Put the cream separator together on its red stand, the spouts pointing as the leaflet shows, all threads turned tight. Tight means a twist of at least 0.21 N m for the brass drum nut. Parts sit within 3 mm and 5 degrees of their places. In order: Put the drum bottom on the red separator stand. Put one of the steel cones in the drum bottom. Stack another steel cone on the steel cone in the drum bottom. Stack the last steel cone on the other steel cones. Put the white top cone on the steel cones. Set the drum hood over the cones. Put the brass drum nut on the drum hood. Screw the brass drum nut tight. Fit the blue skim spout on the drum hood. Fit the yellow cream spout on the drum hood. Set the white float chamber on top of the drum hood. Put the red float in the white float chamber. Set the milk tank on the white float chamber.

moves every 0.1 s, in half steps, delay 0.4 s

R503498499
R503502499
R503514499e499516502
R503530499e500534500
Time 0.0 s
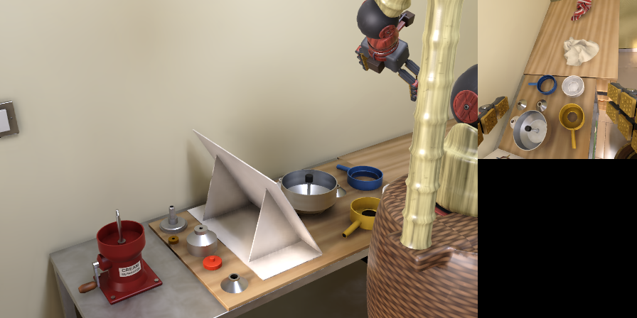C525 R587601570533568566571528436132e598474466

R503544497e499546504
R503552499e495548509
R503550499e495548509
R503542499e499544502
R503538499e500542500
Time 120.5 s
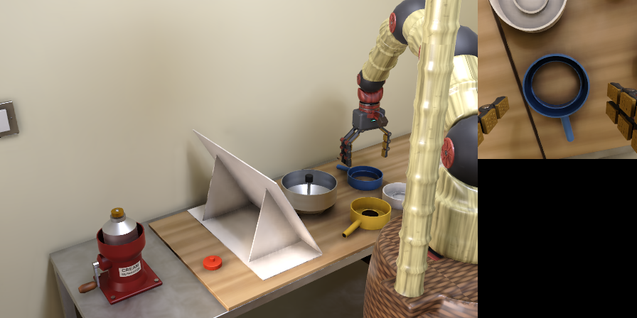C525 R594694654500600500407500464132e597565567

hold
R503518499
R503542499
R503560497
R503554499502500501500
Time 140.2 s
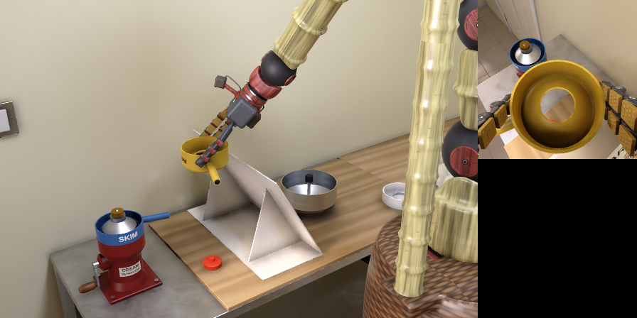C525 R467637552434575504505499600115e567508498

R383536458501482503500
R395532460499486502500
R414526467499490502500
R437516473501492503500
R467506484
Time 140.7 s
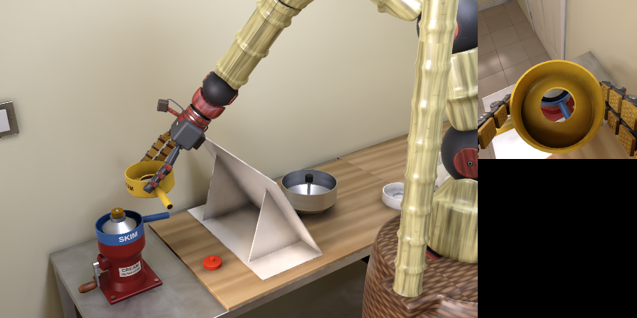C525 R434648541434575490485500599115e544521504

R490498492
hold
hold
hold
hold
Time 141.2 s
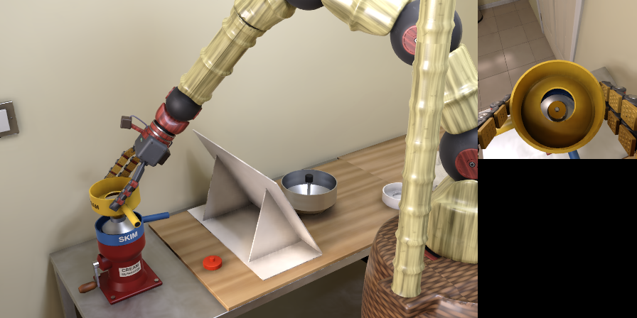C525 R417654535435574485478500597115e530531505

R504498499
hold
hold
R505496498
hold
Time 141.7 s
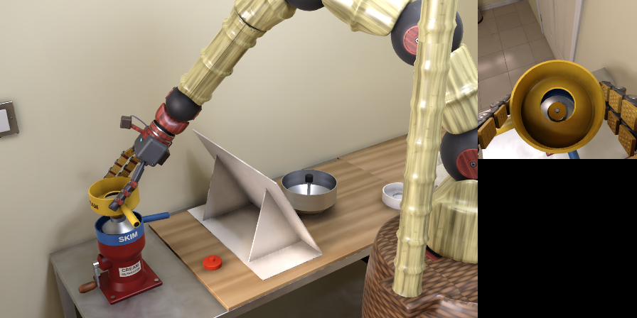C525 R417654535435574485478500597115e530531505

hold
R503518499
R503538497
R503548497
R501538498
R503528499
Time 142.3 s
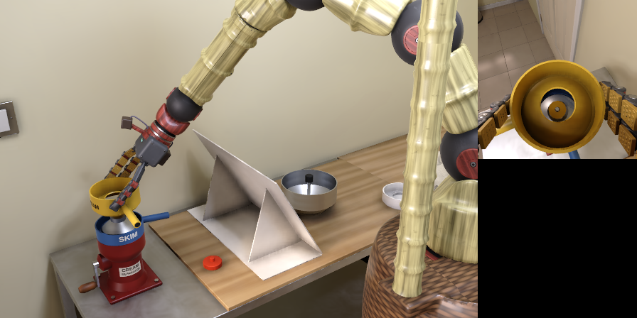C525 R417654535435574485478499597115e530531505

R505520498
R504512499
R505512498
R503508497
hold
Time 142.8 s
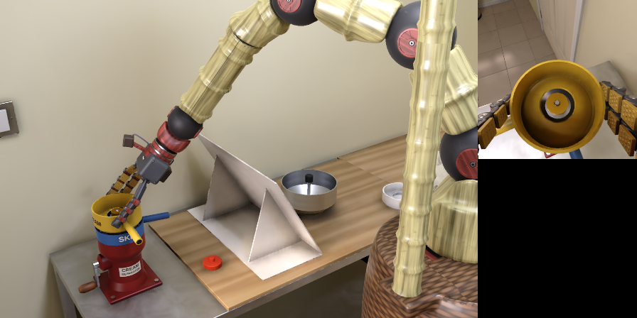C525 R417665534435574485478500597115e527538507

hold
R503500497500500500517
hold
hold
hold
hold
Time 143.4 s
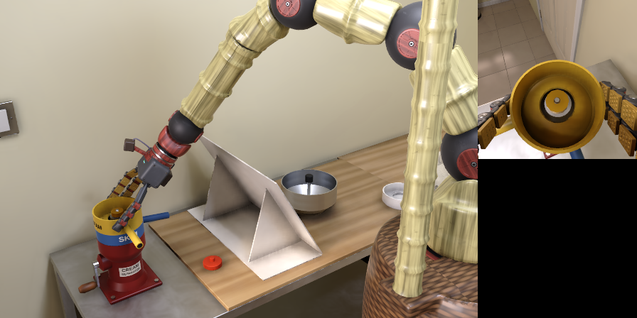C525 R417667534434574485478500597115e526540508

hold
hold
R504496499
hold
hold
hold
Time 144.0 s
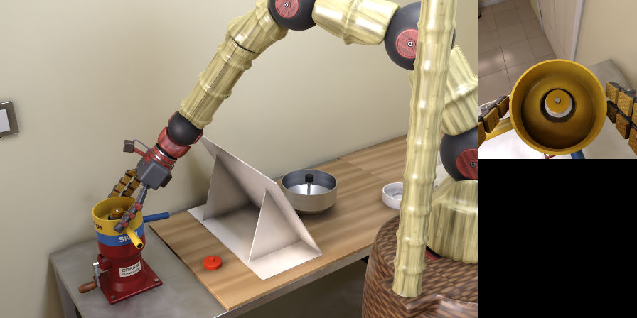C525 R417668534435574485478500597131e526540508

hold
hold
R505494498
hold
R504494499
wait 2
R503462499
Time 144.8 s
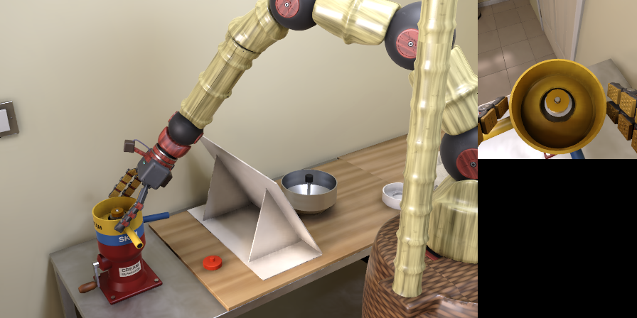C525 R417668534435574485478500597132e526540508

R504430499
R518420504502502501500
R541440511500506500500
R569452527500512500500
R598460540500514500500
R617464547500516500500
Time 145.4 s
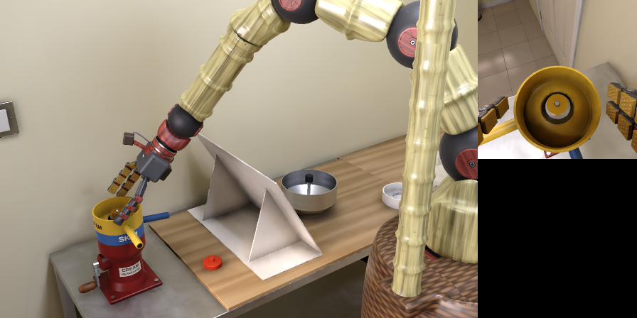C525 R417661535434574485478500598132e528536507

R622466546500516500500
R622466544498516499500
R622464546498516499500
R621464548500518500500
R621464548500520500500
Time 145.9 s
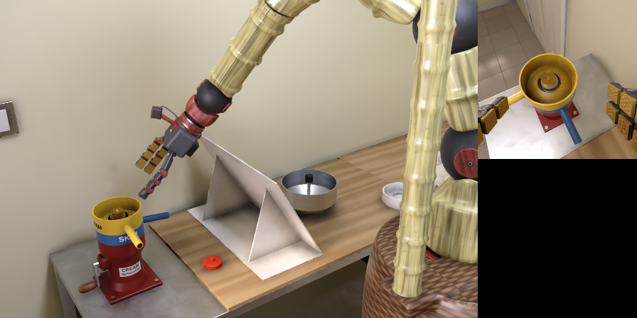C525 R436649542433574493488499599132e544522505

R622468546500520500500
R623476549500522500500
R625488549501522498500
R625498549501522498500
R625508549500524500500
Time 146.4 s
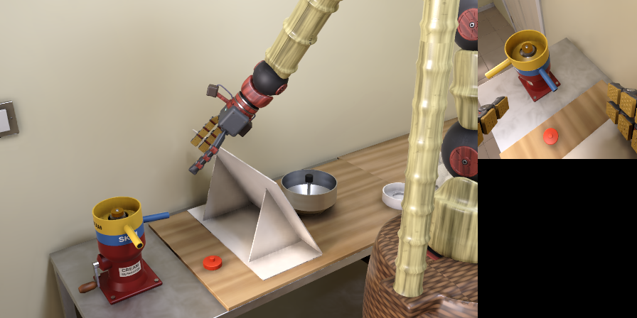C525 R468640555432573503504500600132e564512502

R624518551500524500500
R625528549500524500500
R623534549500524500500
R622542546501524498500
R617546547501524498500
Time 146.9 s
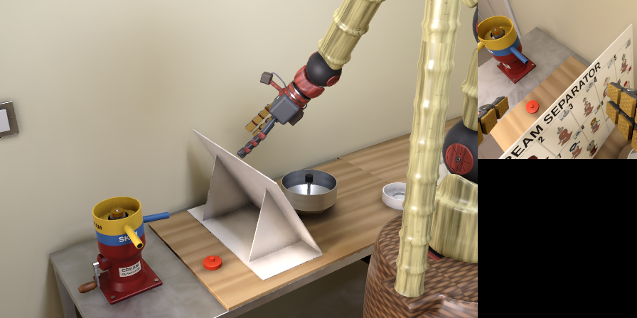C525 R500638568433572517524500597132e580508498

R616552544501524498500
R616556544500524500500
R617558542500526500500
R616556544503526499500
R617556542503524499500
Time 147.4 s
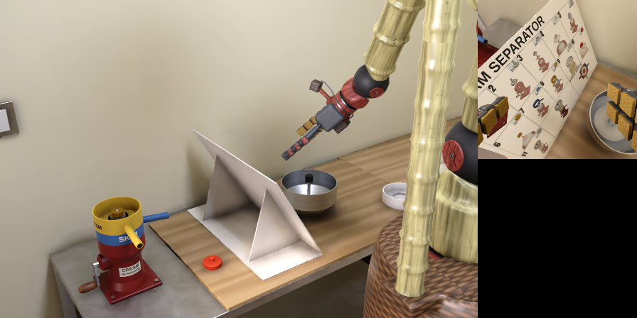C525 R531648580438572530544500590132e590512502

R616554544503524499500
R618554545501524498500
R616552544501522498500
R617554542501520498500
R615556541503520499500
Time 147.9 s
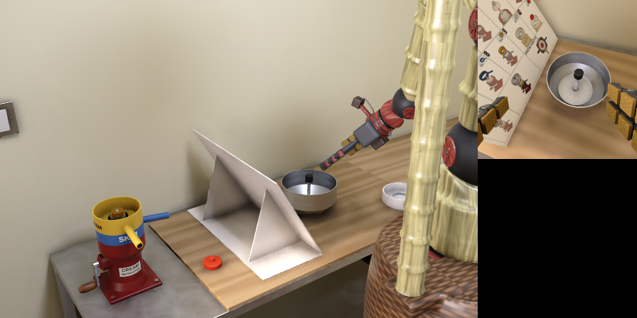C525 R561663592445572542561501579132e600522512

R615558541503520499500
R611558540501518498500
R605554538501516498500
R596550535501514498500
R579540529501512498500
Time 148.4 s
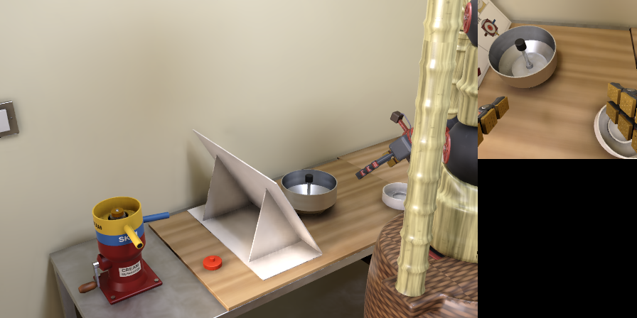C525 R591678603453571552574501567132e614534523

R558528521
R532514512
hold
R501496498501502498500
R499496497
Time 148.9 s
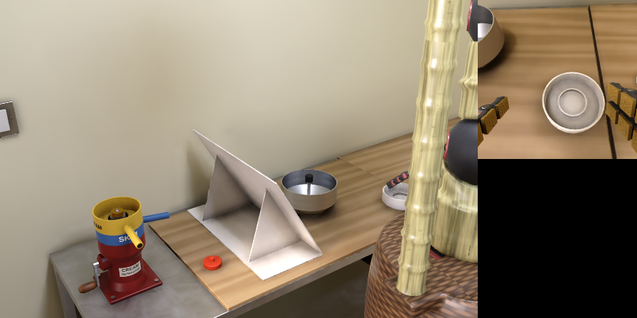C525 R616692613459571557582501557132e628548532

R498500499
R495518509
R491538518503502499500
R487550523
R487546523
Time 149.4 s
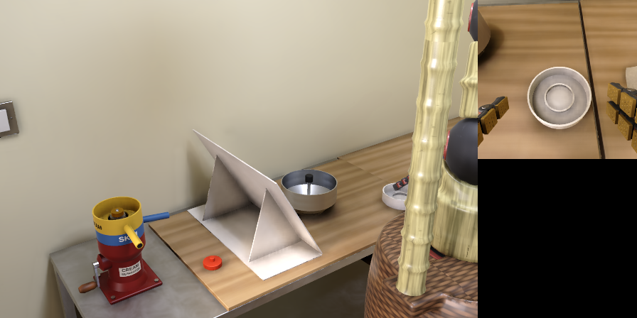C525 R621694615461571558583500556132e630550533

R489536517
R490524509
R494512504
R497502501
R500498500
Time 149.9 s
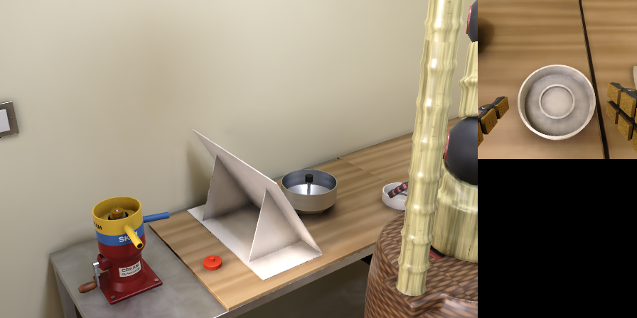C525 R619704620461571559583500555132e630559538

hold
hold
R499496497500500500478
hold
hold
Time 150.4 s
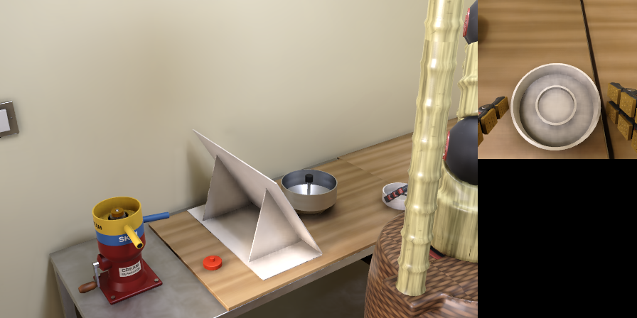C525 R617708622462571559583500555132e629563540

hold
hold
hold
hold
hold
R499498497500500500494
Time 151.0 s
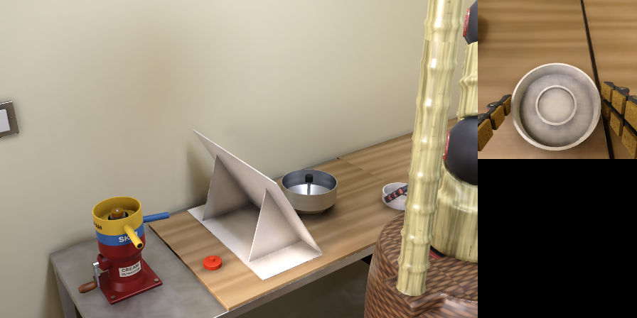C525 R617708622461571559583500555116e629563540

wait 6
R493470495500498500500
R484442492500496500500
R459420483500494500500
R430420470500490500500
R405424462500488500500
R393430459500486500500
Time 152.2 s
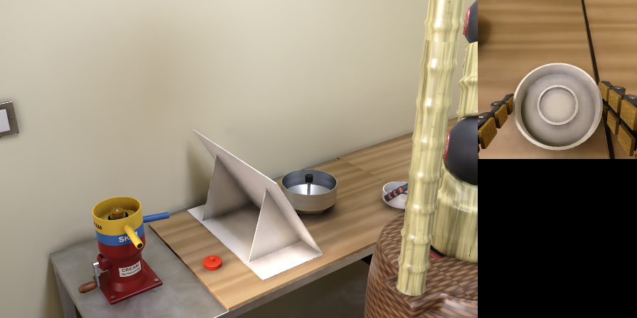C525 R617705621461571559583500556114e629562540

R388432457499486502500
R388434455499484502500
R389432454499484502500
R388430455499482502500
R390428456499482502500
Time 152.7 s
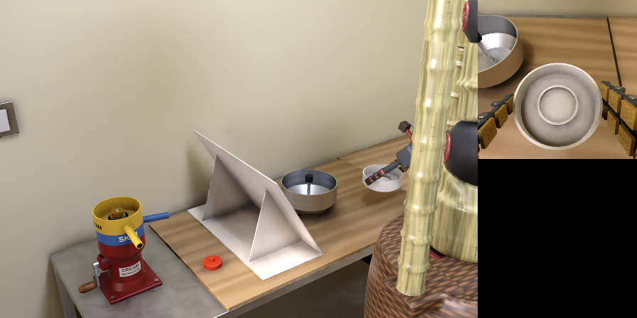C525 R596686613457572555578499562114e617544531

R392428457501482503500
R392426457501482503500
R392424457499480502500
R392422457499480502500
R393424459499482502500
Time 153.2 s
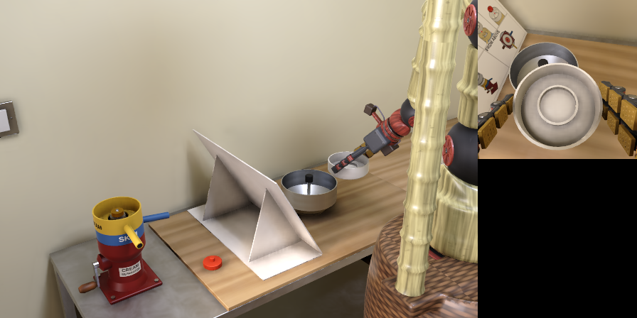C525 R567669602450572548569499572114e602529519

R392424459499482502500
R392428457499480502500
R388434455499480502500
R387440455499480502500
R383450453499480502500
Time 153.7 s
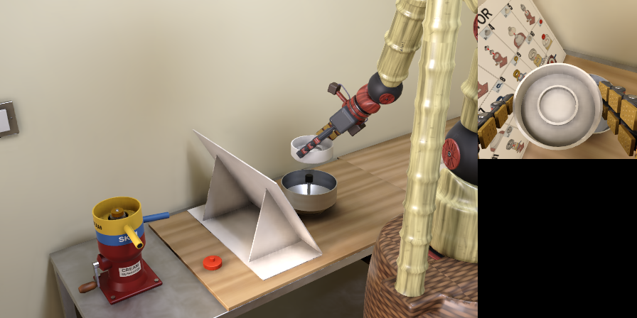C525 R539650591443572541557499582114e592516506

R382460451499478502500
R380472450499480502500
R378482450499480502500
R376494449499480504500
R379506448499480504500
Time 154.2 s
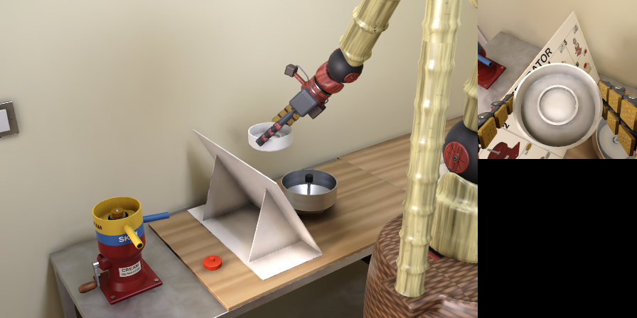C525 R510636579438572530543499590114e585507497

R380516448501482503500
R380524448501484503500
R382528449499484502500
R382530451499484502500
R382530451499486502500
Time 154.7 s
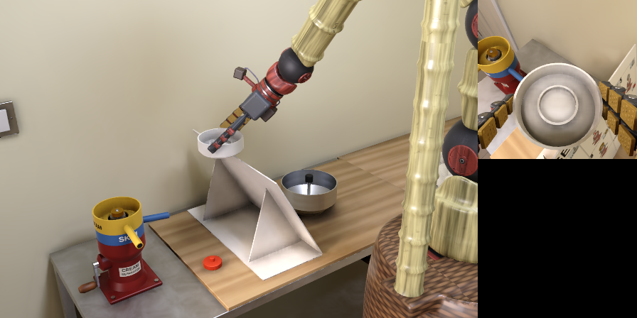C525 R478635566433572519527500596114e572508498

R382530449501486503500
R382528449501486503500
R384526450501488503500
R389524454499490502500
R399522457499490502500
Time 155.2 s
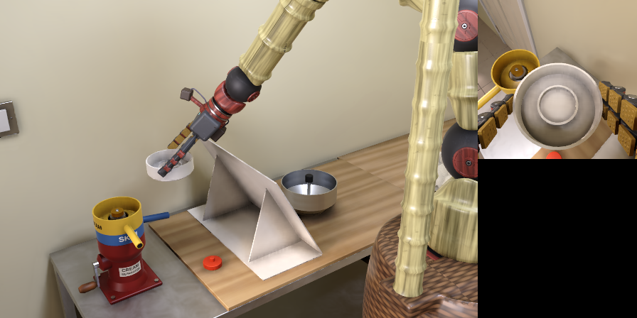C525 R446644553432572510514500599114e554517502

R419516466
R439512474501496503500
R467504484
hold
hold
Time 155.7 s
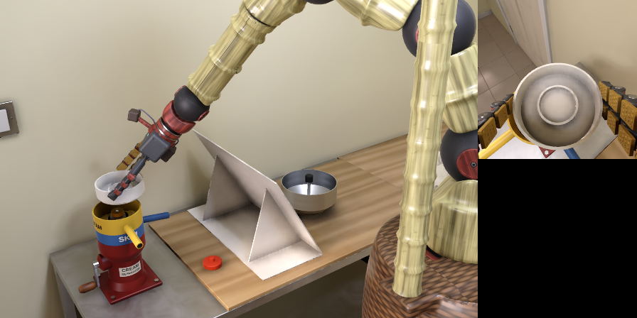C525 R417651542431572503504500600114e534528502

hold
R519498488
R534500476
R539500474499500502500
R533502480
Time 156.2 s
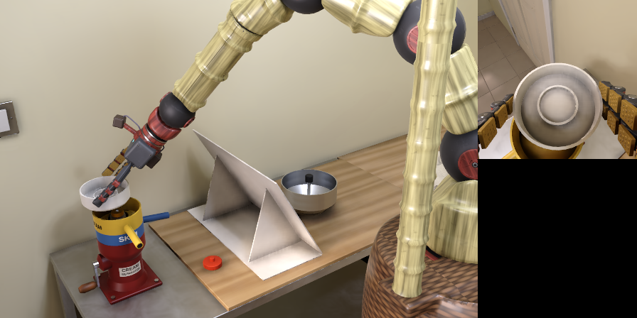C525 R411653539430572502503499600114e529532502

R519504490
hold
hold
R503498499
R505496498
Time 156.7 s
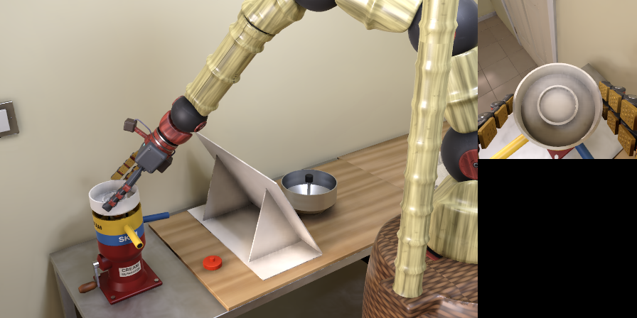C525 R418654535430571502503500600114e533530499

R505502498
R505508498
R505514498
R503512499
R503506499
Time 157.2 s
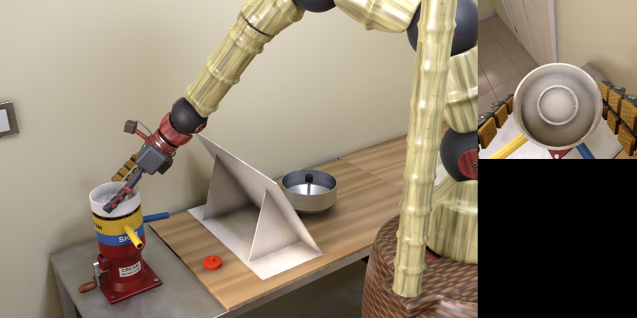C525 R418655535430571502503500600114e533531499

hold
hold
hold
R503500499500500500517
hold
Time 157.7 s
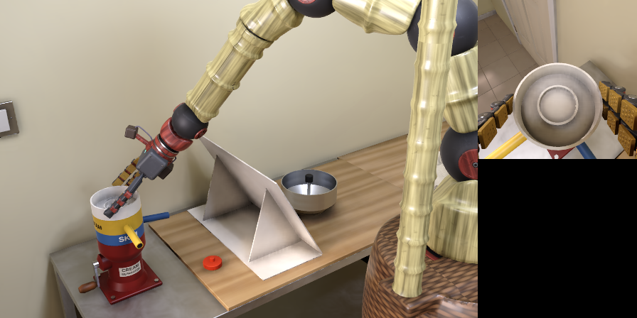C525 R418658535430571502503500600114e532533499

hold
hold
hold
hold
hold
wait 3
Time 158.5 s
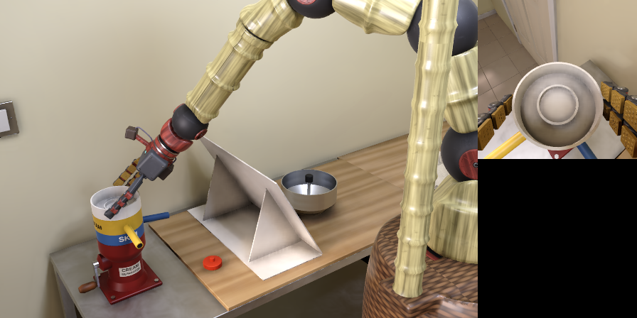C525 R418658535430571502503500600122e532534499

R503462499
R507430498500500500460
R526422503500498494460
R552448508498496487460
R582478515499496478500
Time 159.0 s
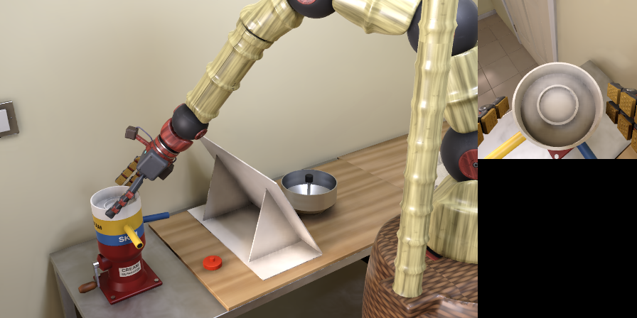C525 R418658535430571502503500600132e532533499

R604510518499494472500
R608548518500494464460
R602580518500492458460
R592604516502490454460
R588614517502490454460
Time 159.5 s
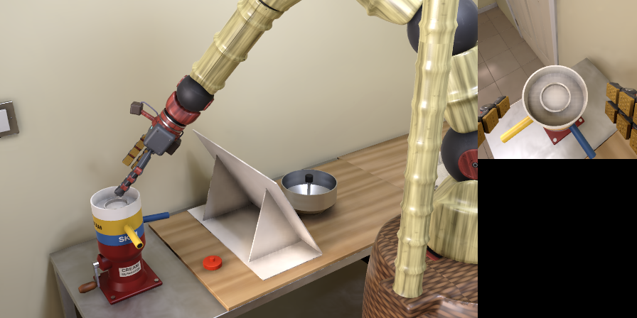C525 R427645536436577501501500600127e538519499

R588616517504492455460
R588612517504492455460
R580604514505494462460
R570598512505494470464
R557580508504496478500
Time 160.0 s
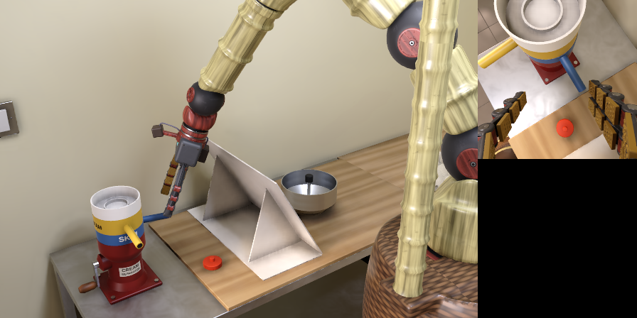C525 R451666541466594497493500600088e534521506

R545560506504498484500
R525530503503498492500
hold
hold
hold
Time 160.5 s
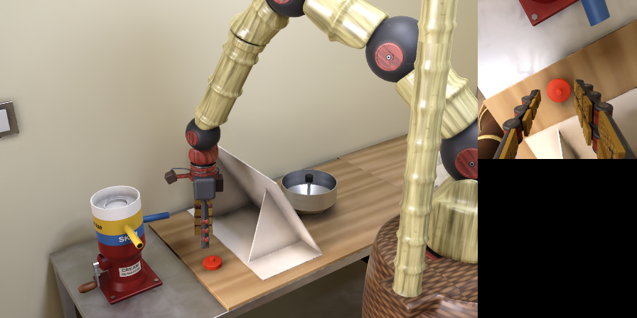C525 R469692545496600499488501599045e523536513

R503498499
hold
R502498501
R502498501
hold
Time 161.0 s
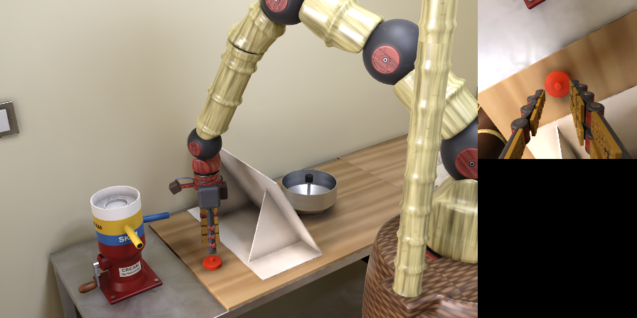C525 R472696545500600500487500599036e522539514

hold
hold
R503520499
R503542499
R504546499
R502530501
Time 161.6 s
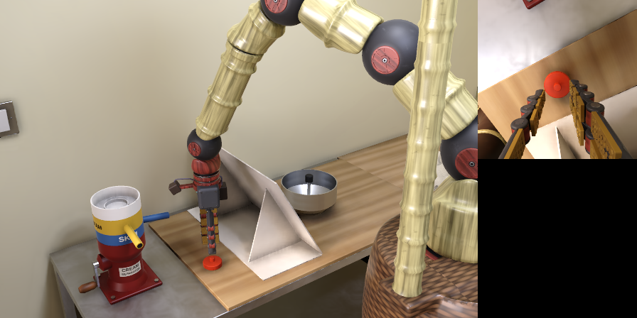C525 R472697546500600500487500599036e522539514

R503516499
R503506497
R503500499
hold
R502498501500500500472
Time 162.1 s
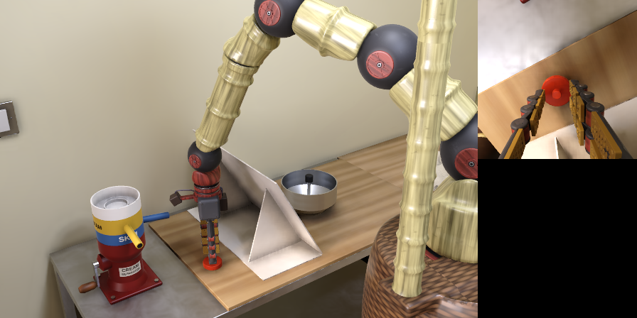C525 R472705546500600500487500599036e519546517

hold
hold
R503496499
hold
hold
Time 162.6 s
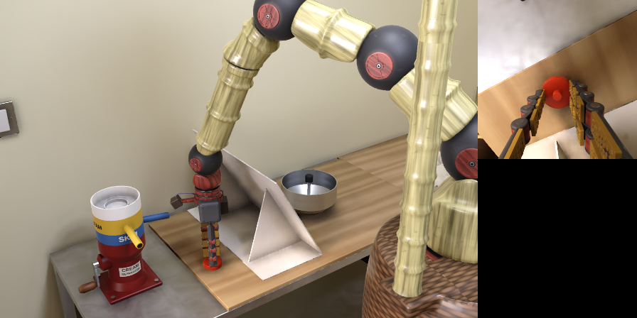C525 R472707546500600500487500599036e518547517

R503496499
hold
hold
R503496499500500500495
hold
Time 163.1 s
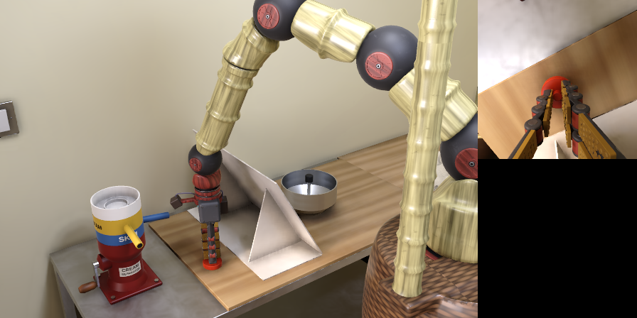C525 R472707546500600500487500599012e518547517

hold
hold
hold
hold
hold
hold
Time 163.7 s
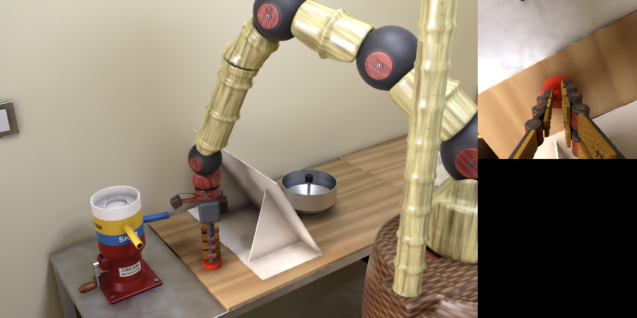C525 R472707546500600500487500599012e518547517

R503494499
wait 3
R500468500
R492434497
R474404495
R459392489
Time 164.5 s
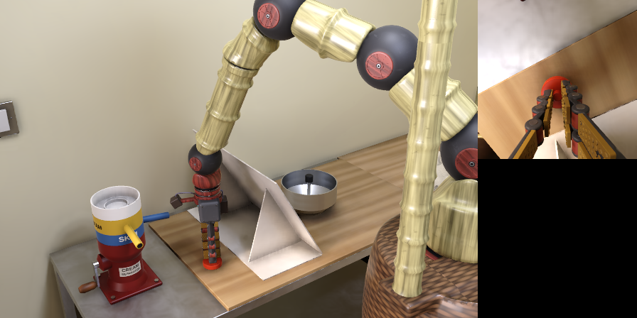C525 R472707546500600500487500599012e518547517

R448380490
R448372492
R446372491500498500500
R442372490
R435376485
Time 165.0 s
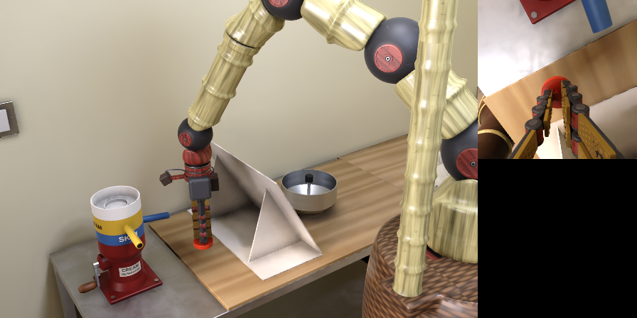C525 R466687544500600500487500599012e522536512

R429384485
R421402484498498499500
R411426481
R401462479
R397490478
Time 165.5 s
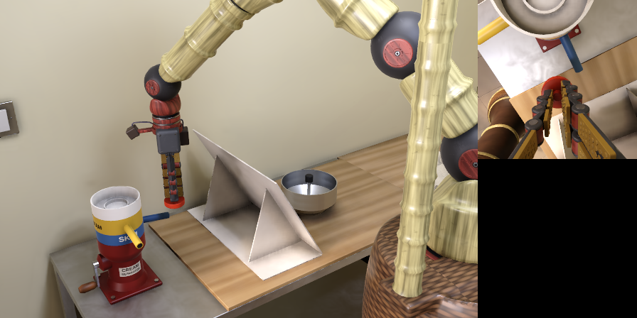C525 R450654541500600501486499599011e527524502

R412508479
R433508484
R467504490
hold
hold
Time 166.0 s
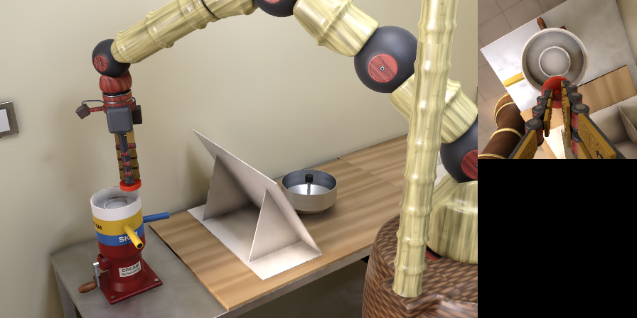C525 R425642536501600500485501599012e517532499

hold
hold
hold
R501498498
R503498499
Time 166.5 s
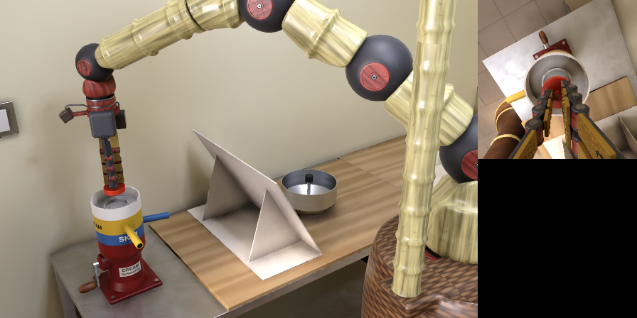C525 R418643535500600500485500599011e512539499

hold
hold
R503496499
hold
R503506499
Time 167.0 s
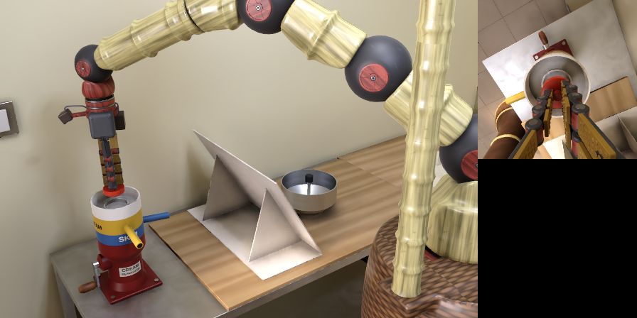C525 R418644535500600500485500599011e511539499

R503522497
R505532498
R505526498
R503518499
R503514499
